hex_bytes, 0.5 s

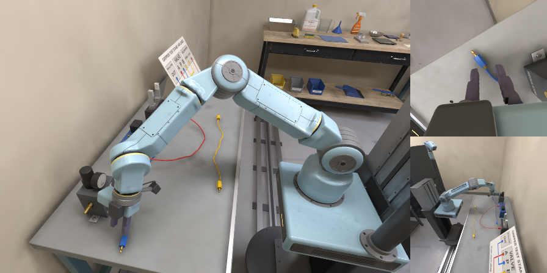R -193 546 301, -17 93 -33, -89 0 45, 28. Camera 608, 2 62 79, 100 -4 0

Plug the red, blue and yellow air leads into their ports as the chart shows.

7C17E18C49178005309C6
